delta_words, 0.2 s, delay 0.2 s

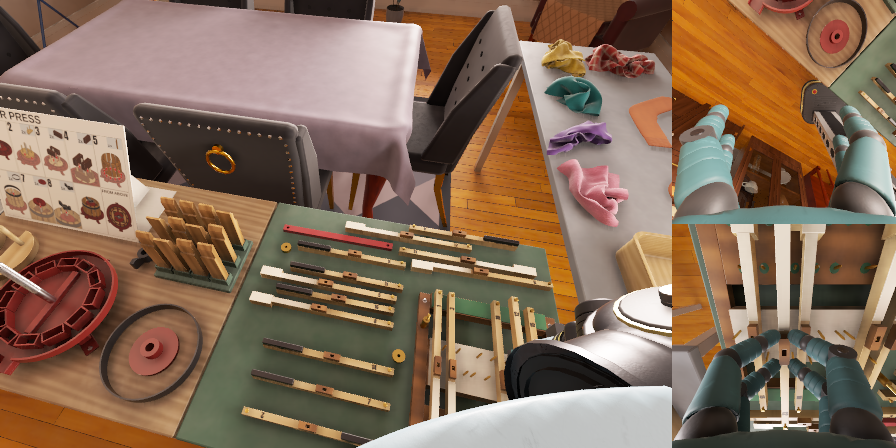R 345 634 144, 1 100 -1, -98 1 21, 7, tips 19 -11 131, 19 12 131, -19 12 131, -19 -11 131. L -489 357 19, 0 100 0, 91 0 41, 112, tips 19 66 131, 19 -66 131, -19 -66 131, -19 66 131. Base. Camera 729, 0 79 61, 100 0 0

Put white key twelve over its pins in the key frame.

R down 3 close 7t500505498i500490496m500491496r500508497 L right 0 B500500500
